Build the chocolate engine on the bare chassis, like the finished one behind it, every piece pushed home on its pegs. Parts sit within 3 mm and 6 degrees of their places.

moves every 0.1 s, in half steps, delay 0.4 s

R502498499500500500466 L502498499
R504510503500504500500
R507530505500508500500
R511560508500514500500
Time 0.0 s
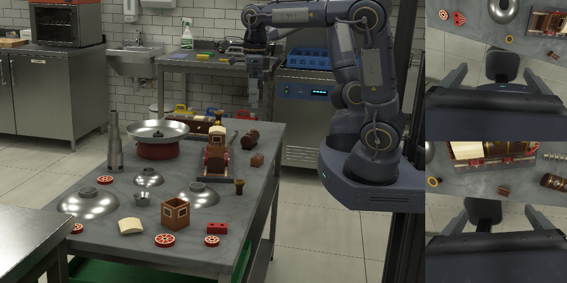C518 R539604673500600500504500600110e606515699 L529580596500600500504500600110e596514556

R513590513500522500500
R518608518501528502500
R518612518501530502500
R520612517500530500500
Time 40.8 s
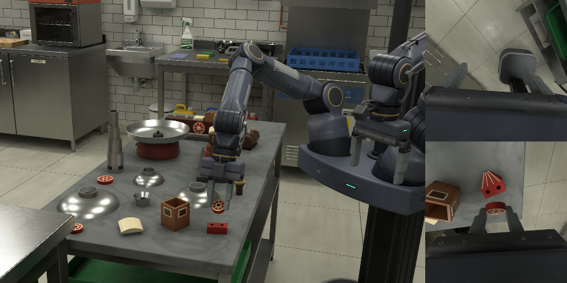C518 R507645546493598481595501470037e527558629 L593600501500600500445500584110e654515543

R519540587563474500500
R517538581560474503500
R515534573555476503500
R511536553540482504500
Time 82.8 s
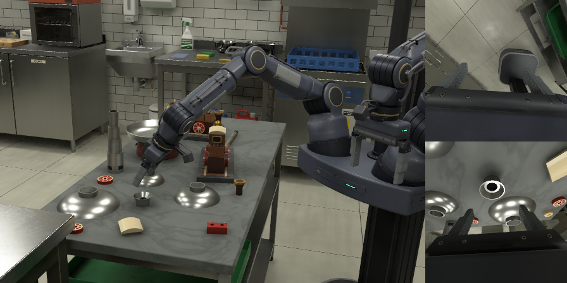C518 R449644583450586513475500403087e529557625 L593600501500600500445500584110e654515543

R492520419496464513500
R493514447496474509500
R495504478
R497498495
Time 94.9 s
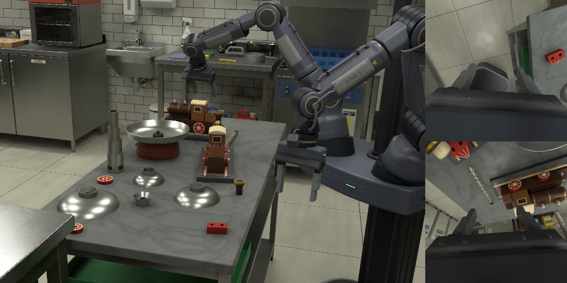C518 R494607723521589541412499548077e550525674 L551626523494599489414501550078e618523544

R520490371484520513500 L411556550493470504500
R520490376484520513500 L415554545492472502500
R518488372484522513500 L421550542492474502500
R517488375487520513500 L440538533495480503500
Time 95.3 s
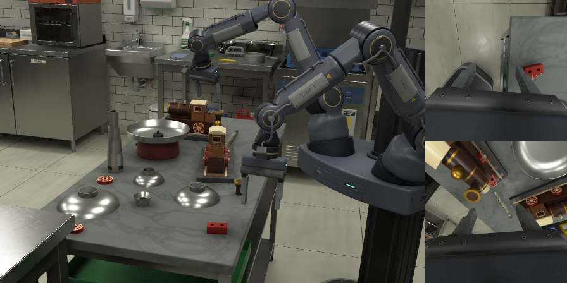C518 R498604696519595526420499560077e559519673 L531639534495598482404501529078e596534554

R518490376487520513500 L462524522496486502500
R519488383487520513500 L482510509
R517488388487518513500
R514490412490514512500
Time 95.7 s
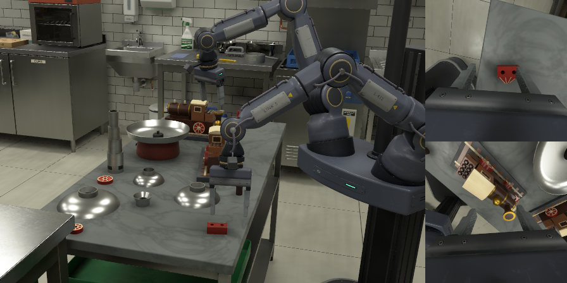C518 R501602668513598513431500572077e566516673 L512651544499597476400501508078e579553566

R510494444495508507500
R506498472497504504500
hold
hold
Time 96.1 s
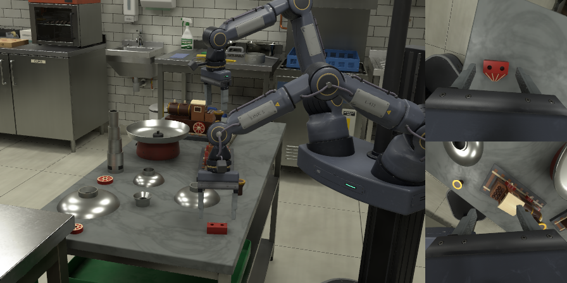C518 R504600642504600503442500581077e569514672 L506654547500597474400501502078e575560569

hold
hold
hold
L504498496
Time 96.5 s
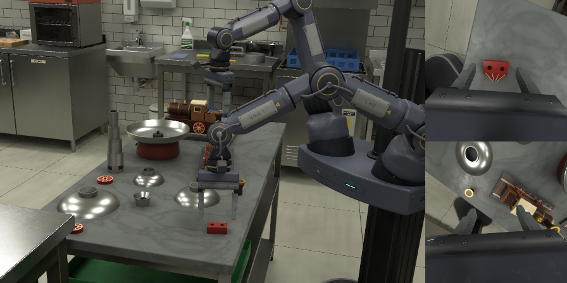C518 R505600635500600500445500584077e570514671 L506654547500597474400501502078e575560569

hold
hold
hold
L500516500501498502500
L501534502
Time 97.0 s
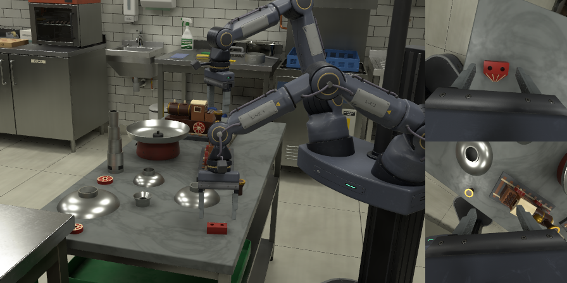C518 R505600635500600500445500583077e570514671 L506654547500597474400501502078e575560569

R502498499 L503542501
L503538501498500501460
L502522499498500501460
L502508499500500500460
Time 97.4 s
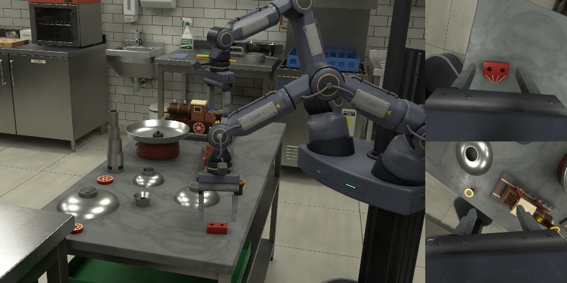C518 R505600635500600500445500583077e570514671 L506657547500597475400500501078e575561569

hold
L503498501500500500460
L503498501501500502490
L503498501501500502490
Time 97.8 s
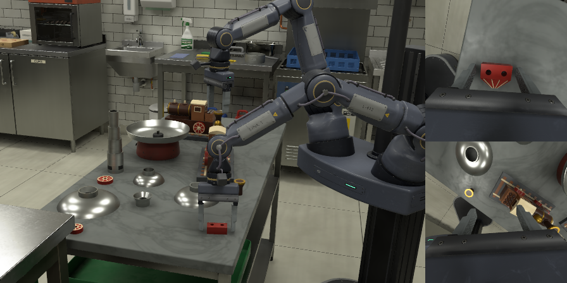C518 R505600635500600500445500583077e570514671 L506663547500596474400500501069e573565569

L504498498500500500490
hold
L502498499
hold
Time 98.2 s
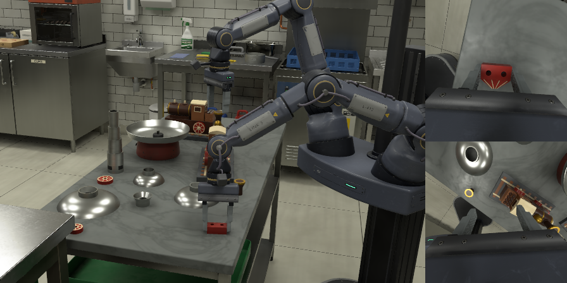C518 R505600635500600500445500583077e570514671 L506664547499597474400499501054e573565569

hold
L504484500
L508466498
L523446488
L540438477
L558430468
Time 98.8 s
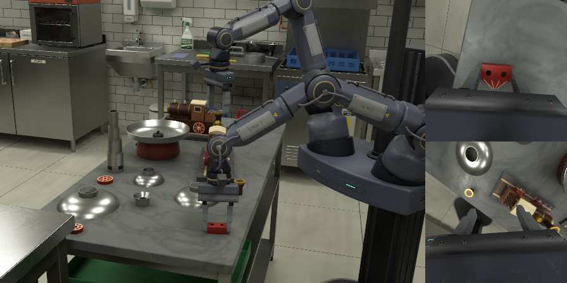C518 R505600635500600500445500583077e570514671 L506663547500597474400500501053e573565569

L567428464
L567432464
L562438467
L546454476
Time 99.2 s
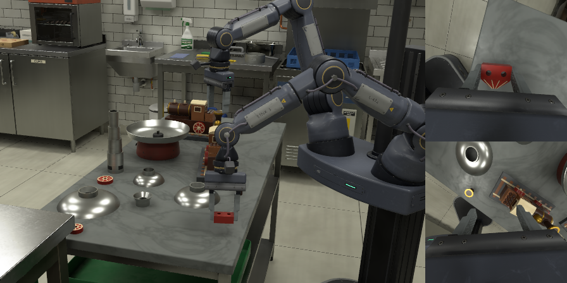C518 R505600635500600500445500583077e570514671 L512652544499597474400499501053e577555568

L530468485
L516484492
hold
hold
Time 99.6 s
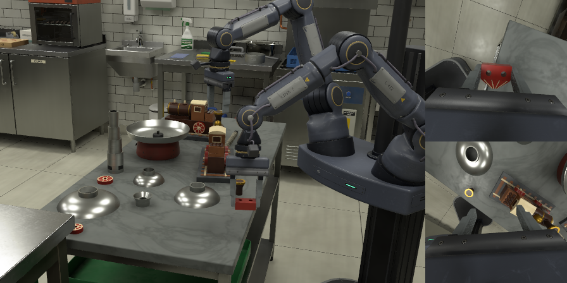C518 R505600635500600500445500583077e569514671 L525638536499597474400499501053e589539564

hold
hold
hold
B498498499
B494494498
